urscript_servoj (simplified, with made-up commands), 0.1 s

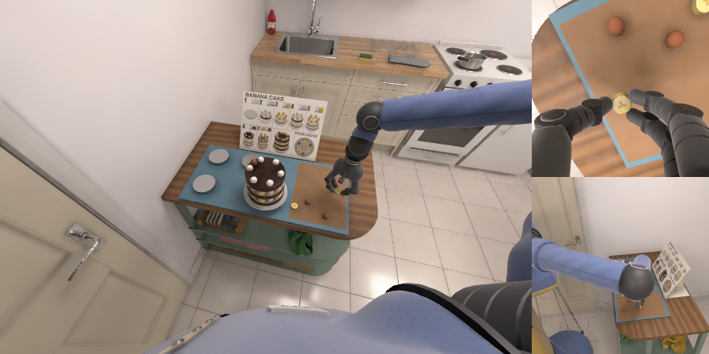R joints 98 60 -123 118 -65 -10 102, 599 -396 903, 1 0 -100, 73 68 0, 19, tips 0 -22 176, 15 20 177, -15 20 177. Torso joints 824. Base. Head -8 51. Camera 131 -20 1634, 62 -8 -78, -14 -99 -1
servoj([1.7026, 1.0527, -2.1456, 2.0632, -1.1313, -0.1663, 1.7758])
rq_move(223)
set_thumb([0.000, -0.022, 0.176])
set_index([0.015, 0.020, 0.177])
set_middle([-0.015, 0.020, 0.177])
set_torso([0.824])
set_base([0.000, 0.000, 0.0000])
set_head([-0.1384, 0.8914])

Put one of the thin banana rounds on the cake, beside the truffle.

servoj([1.7662, 1.0286, -2.1192, 2.1077, -1.1961, -0.1137, 1.7344])
rq_move(249)
set_thumb([0.000, -0.015, 0.174])
set_index([0.015, 0.016, 0.176])
set_middle([-0.015, 0.015, 0.176])
set_torso([0.826])
set_base([0.000, 0.000, -0.0002])
